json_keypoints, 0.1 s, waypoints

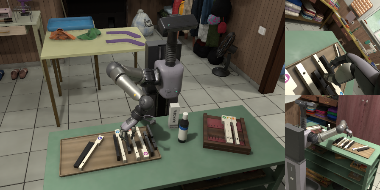R 495 -354 97, 1 0 -100, 18 -98 0, 19, tips 13 24 104, 20 55 106, 6 55 105, -8 34 55. Base. Camera 1377 -507 945, -81 20 -55, 23 97 2
{"arm": {"points": [493.6, -354.3, 217.1, 491.4, -334.8, 97.2, 498.3, -372.8, 97.1], "thumb": [12.8, 23.6, 104.4], "index": [20.2, 54.5, 105.6], "middle": [5.5, 55.0, 105.1], "ring": [-8.2, 33.9, 55.1]}, "base": [0.0, 0.0, 0.000]}

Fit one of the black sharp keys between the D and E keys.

{"arm": {"points": [467.9, -415.2, 191.1, 467.4, -395.9, 71.1, 468.4, -434.5, 71.1], "thumb": [13.0, 23.5, 104.4], "index": [20.2, 54.0, 105.6], "middle": [5.5, 53.6, 105.0], "ring": [-8.2, 34.2, 54.0]}, "base": [-0.3, -0.3, 0.000]}
